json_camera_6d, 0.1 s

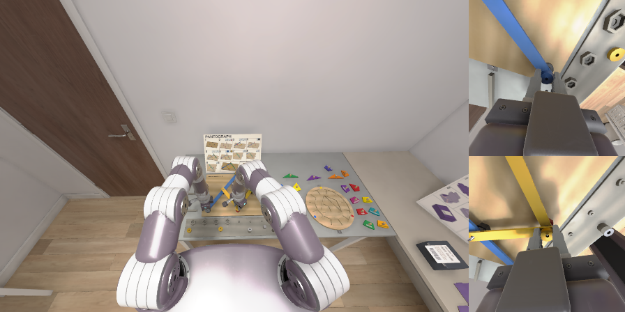R 23 311 965, 0 67 74, 69 54 -49, 24. L -168 322 970, 0 67 74, 21 72 -66, 24. Base. Camera 978, 0 -67 -74
{"right": {"position": [0.023, 0.311, 0.965], "rotation": [0.724, -0.513, 0.460, 0.690, 0.536, -0.487], "gripper": 0.024}, "left": {"position": [-0.168, 0.322, 0.970], "rotation": [0.977, -0.160, 0.140, 0.213, 0.725, -0.656], "gripper": 0.024}, "base": [0.000, 0.000, 0.000]}

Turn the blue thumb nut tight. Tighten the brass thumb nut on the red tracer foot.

{"right": {"position": [0.022, 0.311, 0.965], "rotation": [0.970, -0.178, 0.166, 0.243, 0.720, -0.650], "gripper": 0.000}, "left": {"position": [-0.168, 0.323, 0.969], "rotation": [0.994, 0.078, -0.076, -0.108, 0.742, -0.661], "gripper": 0.000}, "base": [0.000, 0.000, 0.000]}
